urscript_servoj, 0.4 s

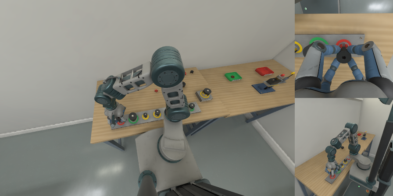R joints 19 -96 13 115 0 52 32, 297 277 74, 0 0 -100, 72 69 0, 33, tips 0 -26 156, 26 0 156, 0 26 157, -26 0 156. Torso joints 575. Base. Head -12 56. Camera 9 148 685, 54 -12 -83, -21 -98 0
servoj([0.3341, -1.6672, 0.2254, 2.0141, -0.0010, 0.9025, 0.5671])
rq_move(203)
set_thumb([0.000, -0.026, 0.156])
set_index([0.026, 0.000, 0.156])
set_middle([0.000, 0.026, 0.157])
set_ring([-0.026, 0.000, 0.156])
set_torso([0.575])
set_base([0.000, 0.000, 0.0000])
set_head([-0.2150, 0.9792])

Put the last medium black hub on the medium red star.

servoj([0.3355, -1.6689, 0.2559, 2.0349, -0.0006, 0.8508, 0.5668])
rq_move(226)
set_thumb([0.000, -0.016, 0.152])
set_index([0.010, 0.000, 0.149])
set_middle([0.000, 0.008, 0.148])
set_ring([-0.010, 0.000, 0.149])
set_base([0.000, 0.000, 0.0001])
set_head([-0.2119, 0.9762])
